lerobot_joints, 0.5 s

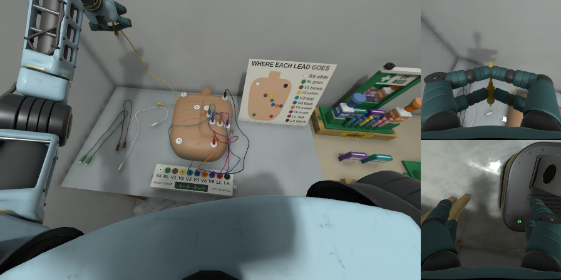R joints -43 7 0 58 -163 18 75, -51 -291 510, -5 0 -100, -5 100 0, 112, tips 19 -66 131, 19 66 131, -19 66 131, -19 -66 131. L joints 75 17 -37 61 28 -80 115, 745 217 1186, 71 5 -71, 7 -100 0, 0, tips 19 4 108, 19 -6 107, -19 -11 108, -19 10 107. Torso joints 759. Base. Head -9 62. Camera 116 -11 1440, 46 -8 -88, -16 -99 0
{"right_j1.pos": -43.1, "right_j2.pos": 6.7, "right_j3.pos": 0.2, "right_j4.pos": 58.2, "right_j5.pos": -163.4, "right_j6.pos": 18.4, "right_j7.pos": 75.2, "right_grip.pos": 100, "right_thumb_x.pos": 18.6, "right_thumb_y.pos": -66.0, "right_thumb_z.pos": 131.1, "right_index_x.pos": 18.6, "right_index_y.pos": 65.9, "right_index_z.pos": 131.1, "right_middle_x.pos": -18.6, "right_middle_y.pos": 65.8, "right_middle_z.pos": 131.2, "right_ring_x.pos": -18.6, "right_ring_y.pos": -65.9, "right_ring_z.pos": 131.1, "left_j1.pos": 75.1, "left_j2.pos": 16.8, "left_j3.pos": -36.5, "left_j4.pos": 60.7, "left_j5.pos": 27.7, "left_j6.pos": -80.4, "left_j7.pos": 114.5, "left_grip.pos": 0, "left_thumb_x.pos": 18.6, "left_thumb_y.pos": 4.3, "left_thumb_z.pos": 107.6, "left_index_x.pos": 18.6, "left_index_y.pos": -6.2, "left_index_z.pos": 107.3, "left_middle_x.pos": -18.6, "left_middle_y.pos": -10.6, "left_middle_z.pos": 107.7, "left_ring_x.pos": -18.6, "left_ring_y.pos": 10.5, "left_ring_z.pos": 107.3, "t1.pos": 758.8, "forward.pos": 0.0, "left.pos": 0.0, "turn_left.pos": 0.0, "pan.pos": -9.4, "tilt.pos": 62.0}

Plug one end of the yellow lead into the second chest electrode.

{"right_j1.pos": -43.2, "right_j2.pos": 6.7, "right_j3.pos": 0.2, "right_j4.pos": 58.4, "right_j5.pos": -163.4, "right_j6.pos": 18.5, "right_j7.pos": 75.3, "right_grip.pos": 100, "right_thumb_x.pos": 18.6, "right_thumb_y.pos": -65.8, "right_thumb_z.pos": 131.2, "right_index_x.pos": 18.6, "right_index_y.pos": 65.7, "right_index_z.pos": 131.2, "right_middle_x.pos": -18.6, "right_middle_y.pos": 65.7, "right_middle_z.pos": 131.2, "right_ring_x.pos": -18.6, "right_ring_y.pos": -65.7, "right_ring_z.pos": 131.2, "left_j1.pos": 74.9, "left_j2.pos": 16.8, "left_j3.pos": -36.6, "left_j4.pos": 60.6, "left_j5.pos": 27.8, "left_j6.pos": -80.2, "left_j7.pos": 114.6, "left_grip.pos": 1, "left_thumb_x.pos": 18.6, "left_thumb_y.pos": -3.9, "left_thumb_z.pos": 101.0, "left_index_x.pos": 18.6, "left_index_y.pos": 7.2, "left_index_z.pos": 95.8, "left_middle_x.pos": -18.6, "left_middle_y.pos": 3.2, "left_middle_z.pos": 97.1, "left_ring_x.pos": -18.6, "left_ring_y.pos": -2.9, "left_ring_z.pos": 97.0, "t1.pos": 758.6, "forward.pos": 0.0, "left.pos": 0.1, "turn_left.pos": 0.0, "pan.pos": -9.3, "tilt.pos": 62.0}
